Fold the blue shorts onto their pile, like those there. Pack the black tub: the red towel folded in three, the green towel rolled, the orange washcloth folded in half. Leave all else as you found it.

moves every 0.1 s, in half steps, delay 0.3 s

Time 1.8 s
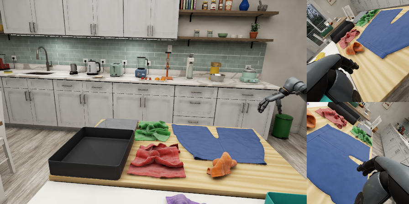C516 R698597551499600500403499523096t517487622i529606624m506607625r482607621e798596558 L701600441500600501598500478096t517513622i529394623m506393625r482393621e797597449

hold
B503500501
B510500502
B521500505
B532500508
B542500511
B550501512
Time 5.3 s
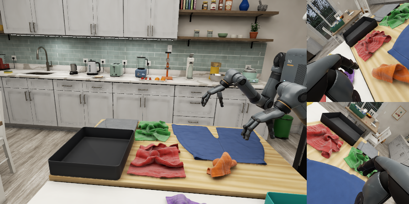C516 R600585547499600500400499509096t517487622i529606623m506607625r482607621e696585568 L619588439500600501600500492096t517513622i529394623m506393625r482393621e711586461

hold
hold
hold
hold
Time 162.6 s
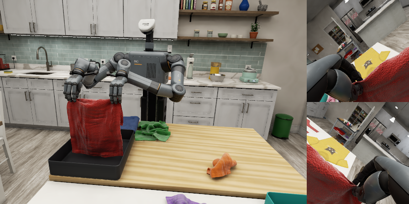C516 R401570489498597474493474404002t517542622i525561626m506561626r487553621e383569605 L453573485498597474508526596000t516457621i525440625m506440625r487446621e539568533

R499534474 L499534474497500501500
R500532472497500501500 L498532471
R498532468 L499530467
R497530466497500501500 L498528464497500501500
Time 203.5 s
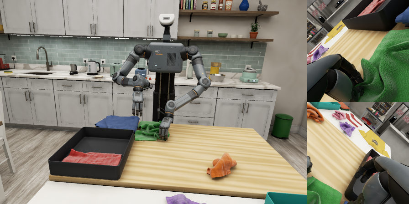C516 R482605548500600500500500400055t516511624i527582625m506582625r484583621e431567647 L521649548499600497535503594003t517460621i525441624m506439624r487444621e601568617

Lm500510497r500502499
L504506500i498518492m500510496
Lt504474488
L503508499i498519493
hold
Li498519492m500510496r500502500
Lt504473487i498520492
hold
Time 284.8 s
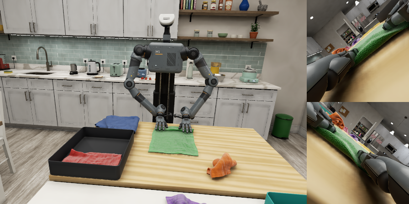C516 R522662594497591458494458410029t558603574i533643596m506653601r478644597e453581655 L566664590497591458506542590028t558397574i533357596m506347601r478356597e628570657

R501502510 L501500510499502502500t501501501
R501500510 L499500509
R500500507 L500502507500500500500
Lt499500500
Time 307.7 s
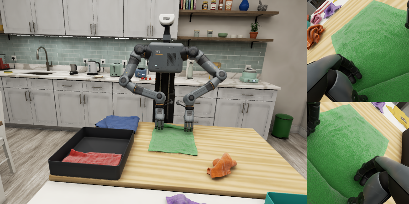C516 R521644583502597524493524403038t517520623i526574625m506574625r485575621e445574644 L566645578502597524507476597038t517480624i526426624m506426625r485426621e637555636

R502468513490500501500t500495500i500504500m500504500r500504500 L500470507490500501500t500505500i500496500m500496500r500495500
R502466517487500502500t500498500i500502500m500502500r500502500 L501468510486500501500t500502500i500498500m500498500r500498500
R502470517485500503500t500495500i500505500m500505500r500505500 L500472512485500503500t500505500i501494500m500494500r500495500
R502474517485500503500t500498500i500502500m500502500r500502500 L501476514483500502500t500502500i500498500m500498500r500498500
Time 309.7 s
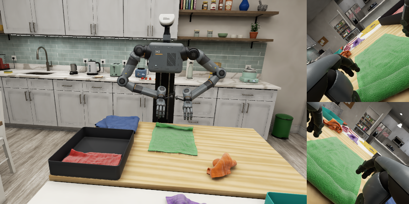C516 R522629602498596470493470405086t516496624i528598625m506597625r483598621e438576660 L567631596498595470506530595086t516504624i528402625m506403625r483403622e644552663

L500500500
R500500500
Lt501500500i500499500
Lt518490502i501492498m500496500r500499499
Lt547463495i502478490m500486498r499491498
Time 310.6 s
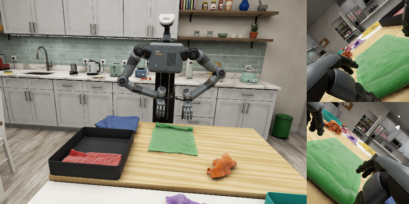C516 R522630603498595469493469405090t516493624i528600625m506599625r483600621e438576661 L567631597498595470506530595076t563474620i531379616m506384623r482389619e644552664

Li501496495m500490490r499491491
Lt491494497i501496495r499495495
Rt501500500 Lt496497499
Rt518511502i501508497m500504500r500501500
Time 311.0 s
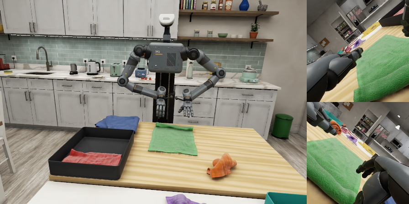C516 R522630603498595469493469405090t516493624i528600625m506599625r483600621e438576661 L567631597497595470506530595028t562399575i533361601m506349604r479360601e644552664

Rt547537495i502521491m500517498r499509498
Rt558564478i503531483m500534491r498521493
Rt537581459i504534475m500542482r497530487
Rt497575455m500533480r497528485
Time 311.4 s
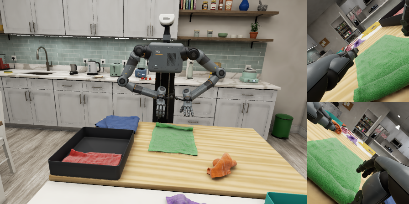C516 R522630603498595469493469405086t538505625i529609622m506606625r482602621e438576661 L567631597497595470506530595028t559397574i533358597m506347601r478356597e644552664

Rm500516488r498522484
Rt482521488m500508492r499511490
Rr499507493
Rt496503499 L500502500
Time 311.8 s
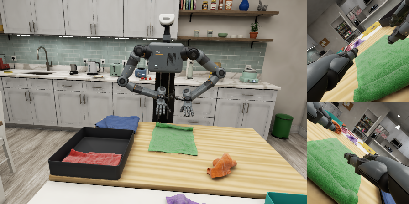C516 R522630603498595469493469405034t569596577i533642598m506649605r479637604e438576661 L567631597497595470506530595028t558397574i533357597m506347601r478356597e644552664

R501508505497500501500t496503499 L500508504497502501500
R502516513 L498516508496502500500
R502524520496500500500t498501500 L498524511493500500500
R503530523493500500500t500500501e510504503 L500530512493500500500e490514501
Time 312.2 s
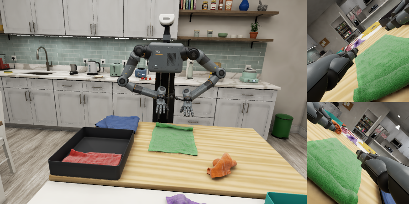C516 R522630603497595469493469405029t560602574i533642597m506653601r478644597e438576661 L567632597497595469507531595028t558397574i533357597m506347601r478356597e644552664

R506532522493500500500t499500500 L500532512493500500500
R505532519493500500500t501500500 L499532509493500500500
R503534518496500500500t499500500 L499534509495500501500
R502534517496500500500 L499534509496502500500
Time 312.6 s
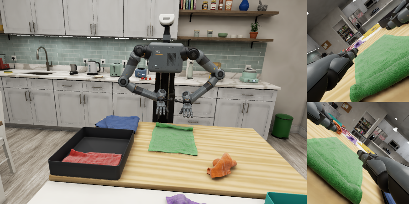C516 R523635607497594465493465407029t559603574i533642597m506653601r478644597e440577662 L567637599497594465507535593028t558397574i533357597m506347601r478356597e643554665

R503532515496500500500 L499534509496502500500
R502534513495500501500 L500532507496500500500
R501534510495500501500 L500534507496500500500
R501534510 L500534504495500501500
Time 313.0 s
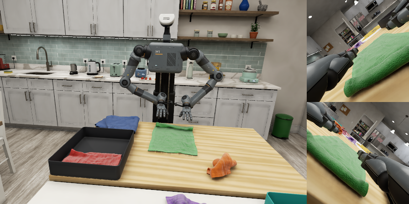C516 R524643611497592461493461408029t558603574i533642597m506653601r478644597e443579664 L567645601497592460507540591028t558397574i533357597m506347601r478356597e639559666

R501534510498500499500 L500534504
R500534507496500500500e515506495 L501534503497500501500
R499534506 L501536503
R501534503 L499536502497500501500
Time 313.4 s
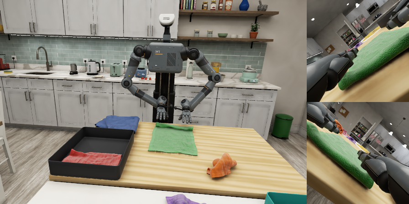C516 R524651613496591458493458410029t558603574i533642597m506653601r478644597e447580665 L567652602497590457507543590028t558397574i533357597m506347601r478356597e636563666

R501532503498500499500 L500532500
R499528502 L500528500
R499522502 L500520500498500499500
R500516500 L500514500
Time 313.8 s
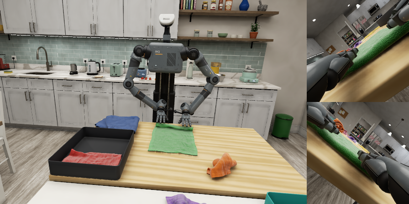C516 R524658613496590456493456411029t558603574i533642597m506653601r478644597e450581665 L567660603496589455507545589028t558397574i533357597m506347601r478356597e632567665

R500508500 L500508500
hold
hold
hold
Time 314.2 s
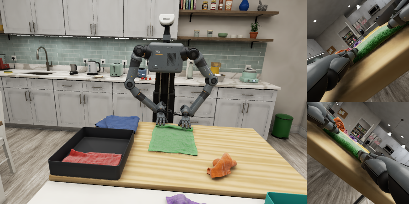C516 R524661614497590456493455411029t558603574i533642597m506653601r478644597e452582665 L567663603497589455507545589028t558397574i533357597m506347601r478356597e630568664

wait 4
R499500497 L499500497
R500502493 L499500495
R498502487 L498500492
R500500484 L500500488
R498500483 L501500487
R498500480 L500500488
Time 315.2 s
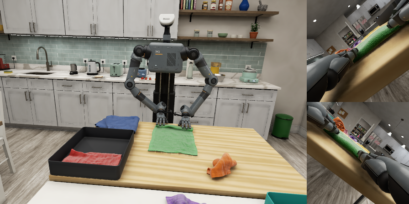C516 R524662613497590456493455411029t558603574i533642597m506653601r478644597e452582664 L567663602497589455507545589028t558397574i533357597m506347601r478356597e630569664

R498500480 L498500487
R498500480 L498500487
R499500481 L498500487
R498500480 L500502488
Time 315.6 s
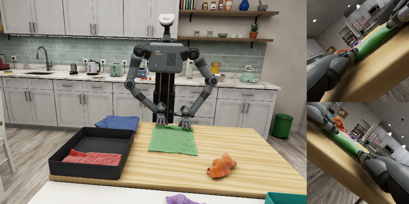C516 R524661609497590456493455411029t558603574i533643597m506653601r478644597e452582663 L567663600497589455507545589028t558397574i533357597m506347601r478356597e629569663

R499500481 L500502488
R498502483 L498500487502500501500
R499500481 L498500487
R498500480 L499500486
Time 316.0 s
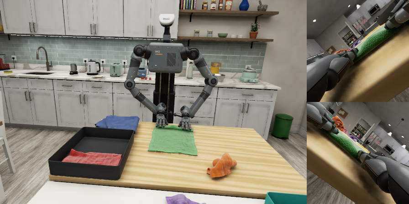C516 R523661605497590456493455411029t558603574i533643596m506653601r478644597e452582661 L566663597497589455507545589028t558397574i533357597m506347601r478356597e629569662

R498500480 L501500487
R498500480 L498500487
R499500481 L498500487
R498500483t500501500 L498500487
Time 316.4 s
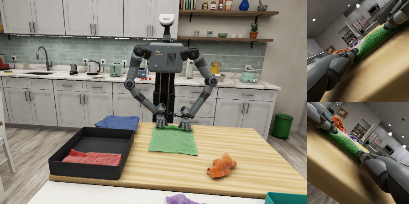C516 R523662601497590456493455411029t558603574i533643596m506653601r478644597e453582659 L566663594496589455507545589028t559397574i533357596m506347601r478356597e629570661

R497500482 L500500488
R498500480 L498498487
R498500480 L498498487
R499500481 L498500487
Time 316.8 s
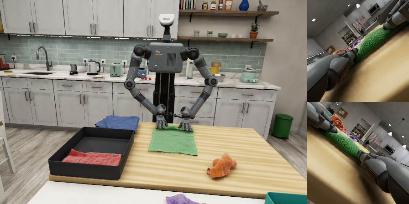C516 R523661597497590456493456411029t558603574i533643596m506653601r478644597e453581658 L566663591496589455507545589028t559397574i533357596m506347601r478356597e628570659

R499500481 L500502488
R499500481 L498500487
R498500480 L499500486
R498500480 L501500487
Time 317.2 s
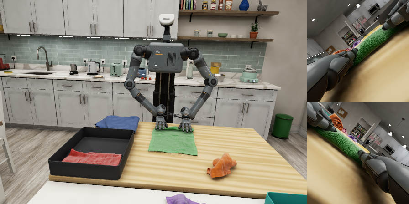C516 R522662592497590456493455411028t558603574i533643596m506653601r478644597e453581656 L566663589496589455507545589028t559397574i533357596m506347601r478356597e627570658

R499500481 L500500488
R499500481 L498500487
R498500483 L498500487
R499500486 L499500490
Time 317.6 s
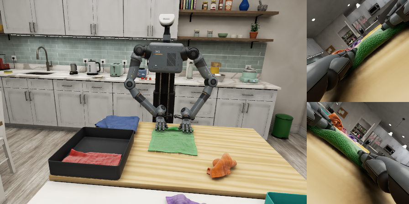C516 R522662589497590456493456411028t558603574i533643596m506653601r478644597e454581655 L566663586496589455507545589028t559397574i533357596m506347601r478356597e627571657

R500502488 L500500493
R499502490 L500500493
hold
R499500497
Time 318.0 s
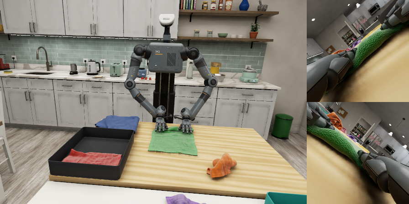C516 R522662585497590456493455411028t558603574i533643596m506653601r478644597e455581653 L565664584496589455507545589028t559397574i533357596m506347601r478356597e626571656

hold
hold
hold
R500488500 L500490500503500499500
R501476498 L500478500
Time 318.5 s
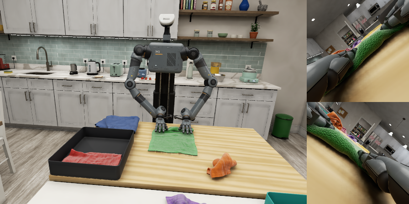C516 R522662584497590456493455411028t558603574i533643596m506653601r478644597e455581652 L565664583496589455507545589028t559397574i533357596m506347601r478356597e626571656

R500468500502500501500 L500466500503500499500
R500462500504500500500 L500460500505500499500
R499458502507500500500 L499458502507500500500
R500456504507500500500 L501458503507500500500
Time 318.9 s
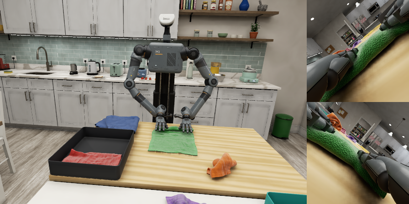C516 R522657584497590456493456411028t558603574i533643596m506653601r478644597e452580653 L565659583497590457507543590028t559397574i533357596m506347601r478356597e629569657

R500456504509500501500e475490499 L501458503507500500500
R500458504510500499500 L501456503510498499500
R501458503512500500500 L501456503513498498500
R497458505514500499500 L502458504513500498500e523476497
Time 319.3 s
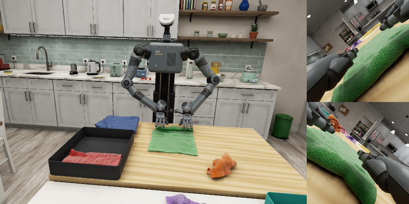C516 R522648585497592461493461408028t558603574i533643596m506653601r478644597e447578654 L565650583497592462507538592028t559397574i533357596m506347601r478356597e633565659

R499458506514500499500 L502458504514500499500e523474493
R499458506514500499500 L502458504515500497500e521474492
R499462506514500499500 L502460504515500497500e519476491
R499468506514500499500 L502466504514500499500
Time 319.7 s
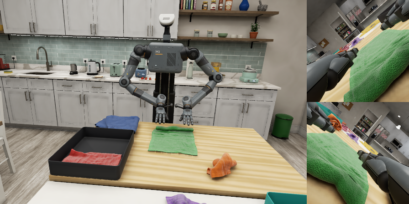C516 R522639586498596471493471405028t558603574i533643596m506653601r478644597e443577654 L566641584498596471507529595028t559397574i533357596m506347601r478356597e638560659

R499476506512500500500 L501474503512500500500
R500482504509500501500 L501482503507498500500
R499490502504500500500
hold
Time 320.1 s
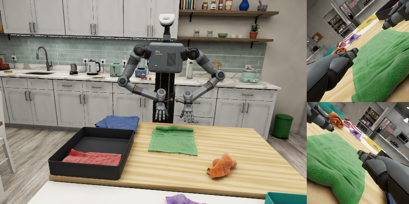C516 R521632588499598481493480402028t558603574i533643596m506653601r478644597e440576654 L566634586498598481508519598028t559397574i533357596m506347601r478356597e642556658

L500500500
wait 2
Lt509506503i499504505m500502502
Lt521529518i498515515m500512511r501505506
Lt516558536i497525521m500523517r502514512
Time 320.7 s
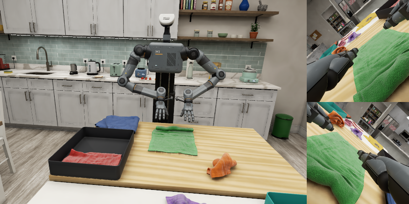C516 R521631588498598483493482402028t558603574i533643596m506653601r478644597e440575654 L566633586499598483507517598028t559397574i533357596m506347601r478356597e642555657

Lt485582545i496531521m500531518r503527519
Lt441589531m500528512r503529517
Lm500519507
Lt468529501m500513503r501511505
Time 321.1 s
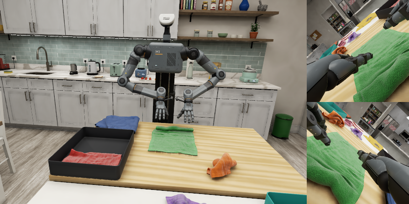C516 R521631588498598482493482402028t558603574i533643596m506653601r478644597e440575654 L566633586499598483507517598058t576450608i530381618m506370618r480371610e642555657

Lt487512497m500507501
Lt494505499
Rt510492504i499495505m500498502 Lr500501500
Rt522468520i499489512m500488511r501495506
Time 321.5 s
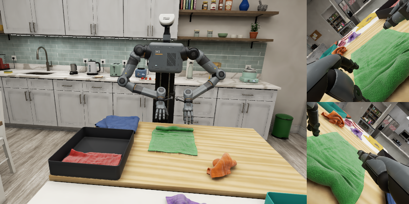C516 R521631588498598482493482402028t558603574i533643596m506653601r478644597e440575654 L566633586499598483507517598096t523508623i529394623m506391625r482391621e642555657

Rt515439537i497474521m500473518r502486513
Rt481416544i497474519m500469517r503474519
Rt443414530i498481512m500472512r503471517
Rt448442513i499487507m500481506r502483509
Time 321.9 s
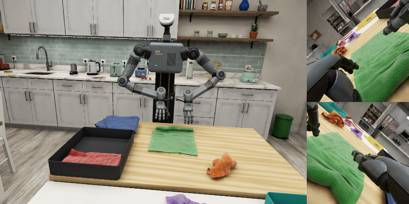C516 R521631588498598482493482402044t578575593i532631609m506640613r479639604e440575654 L566633586499598483507517598096t517513622i529394624m506393625r482393621e642555657

Rt465469499m500488503r501488504
Rt485489497
hold
hold
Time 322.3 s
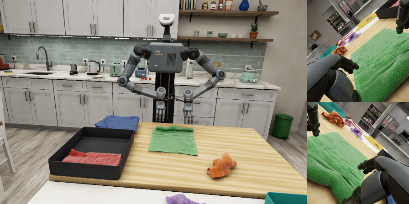C516 R521631588498598482493482402096t524491623i529607623m506610624r482611620e440575654 L566633586499598483507517598096t517513622i529394624m506393625r482393621e642555657

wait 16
Rt500501500i500499500m500498500r500498500 Lt500498501i500502501m500502500r500502500
R499500502t500503501i500498501r500495500 L501500503t499496501i500503501m500503500r500503500
R499502502t500511503i500494502m500494500 Lt499494502i500501501m500501500r500504500
R499502502t500505502i500499500m500498500 L500500504t500489503i500502501m500501500r500504500
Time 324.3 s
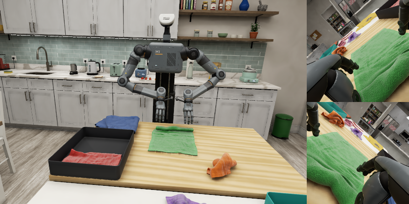C516 R521631588498598482493482402096t517487622i529605624m506608625r482607621e440575654 L566633586499598483507517598096t517513622i529394624m506393625r482393621e642555657

R499502502i500498500m500495500r500497500 L500502504500502500500t500497501i500504501m500504500r500504500
R499502502t500502500i500501499m500501500r500495500 Lt500498500i500504501r500505500
R499502502t500508501i500501500m500499500 L501502503t500501499i500504500m500505500
R499502502t500502500i500502499m500496500r500495500 L501502503t500498499i500503499m500505500r500505500
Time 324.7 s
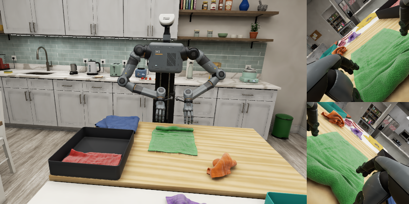C516 R521632588498598482493482402090t517494624i528598626m506603625r482602621e440575655 L566633586499598483507517598092t517504624i529397625m506395625r482398621e642555658

R499504502t500502499i500502498 L501504503t500497500i500503500m500505500
Ri500498499m500494500r501495500 L499504502t500496500i500504500m500505500r500505500
R501504503t500502499i500499499m500495500 L499504502t500496500i500505500m500505500r500504500
R501504503t500504500i500497500m500495500r501494500 Lm500505500r500505500
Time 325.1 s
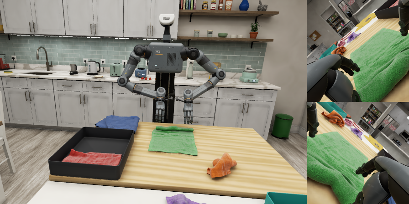C516 R521632589498598482493482402083t517499625i528597626m506600625r483596621e440575655 L567634587499598483508517598084t517503624i528403625m506402625r483404621e642555658

R500504500t500505500i500497500m500495500 L501504503t500497500i500504500m500505500r500504500
R500504500t500505500i499494500m500495500r501495500 L501504503t500496500i500504500m500505500r500505500
R500506500t500505500i500496500m500495500 L500506500i500504500m500505500
R499506502t500505500i500495500m500495500r500495500 L500506500t500496500i500504500m500505500r500505500
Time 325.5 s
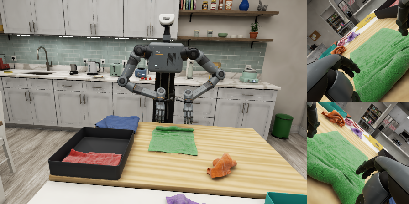C516 R521633589498598482493482402076t517502624i528594625m506593625r484590621e440576655 L566634587499598483508517598074t517498624i528408625m506408625r483409621e642555659

R499506502t500505500m500495500 L500504500t500496500i500504500m500505500
R499506502t500504500i499494500m500495500r501495500 L501504503i500504500m500505500r500505500
R500506500t500504500i500496500m500495500 L500506500t500496500i500504500m500505500r500504500
R500506500t500504500i500495500m500495500r500495500 L500506500i500505500m500505500r500505500
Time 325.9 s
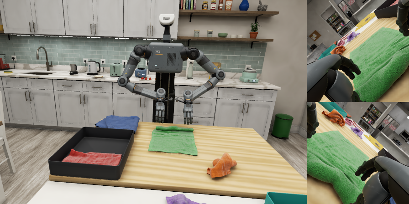C516 R521634589498598482493482402064t517508624i527589625m506587625r484585621e440576655 L566636588499598483508517598064t517494624i527413625m506414625r484415621e642556659

R500506500t500504500i500496500m500495500 L500506500t499496500i500505500m500504500r500504500
R500506500t500504500i500496500m500495500r500495500 L500506500t499494500i500505500m500505500r500505500
R500506500t500504500i500495500m500495500r500496500 L500506500t500496500i500505500m500504500r500504500
R500508500t500504500i500495500m500495500r500496500 L500508500t500494500i500505500m500505500r500505500
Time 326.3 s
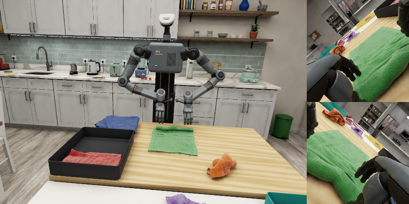C516 R521635589498598482493482402053t517512624i527583625m506581625r484580621e441576655 L567637588499598483508517598054t517490624i527419625m506420625r484420621e641556659

R498510499t500504500i500495500m500495500r500496500 L500510500i500505500m500504500r500504500
R499512497t499504500i499494500m500495500r500496500e500500493 L498512499t500496500i499505500m500505500r500505500
R501512498t499504500i499494500m500496500r500496500e501500494 L499512497t500496500i500504500
R501510498t500504500i499494500m500497500r500496500e502500497 L501510498t500495500i500504500m500503500r500503500
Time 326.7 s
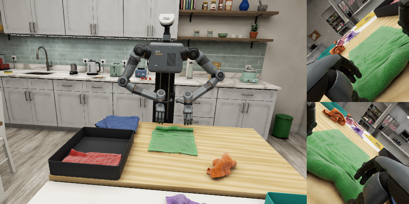C516 R521637589498598482493482402043t517517624i526577625m506575625r485575621e441576655 L567638588499598483508517598043t517484624i526425625m506426625r485426621e641557659

R501508498t500504500 L500508500t500495500
R500506500i500497499m500498499 L500506500i500502500
Rt501508498i500495498m500497499 Lt500493498i500504499m500502499
R498500499t500501500i500501500m500499500 Lt500498500i500500499m500501500
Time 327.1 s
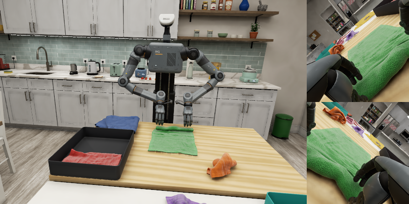C516 R521640589498598483493482402032t517522624i526570625m506570625r485570621e441576655 L567641587499598483508517598033t517479624i526430625m506430625r485430621e640558659

Rm500501500 Li500499500m500499500
Lm500499501
R500500500m500501500 Lm500499500
R500506500 L500506500
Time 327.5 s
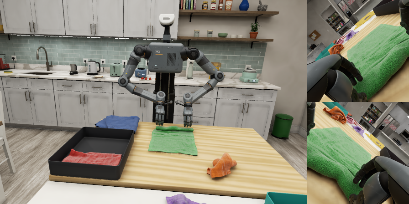C516 R521640588498598482493482402025t517526623i525567624m506568624r485569621e441576655 L567641587499598483508517598026t517474623i525432624m506432624r485431621e640559659

R500514500501500498500 L500514500
R502516501 L498518499
R502516501 L498516499
R500516500 L500516500
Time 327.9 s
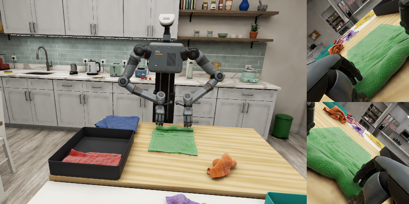C516 R521642588499598483493483402029t517524624i526569625m506569624r485569621e442576655 L567643587499598483508517598028t517475624i526431625m506431625r485431621e639559659

R497516501500502500500 L500516500
hold
hold
hold
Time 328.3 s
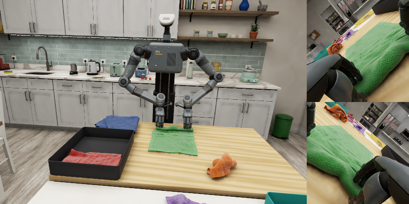C516 R521645588499599483493483402029t517524624i526569625m506569624r485569621e443577655 L566646587499598483508517598028t517475624i526431625m506431624r485431621e638561659

R500502500 L500502500
R500504500 L500504500
R501504498 L500504500
R501504498 L501504498
R500506500 L499504497
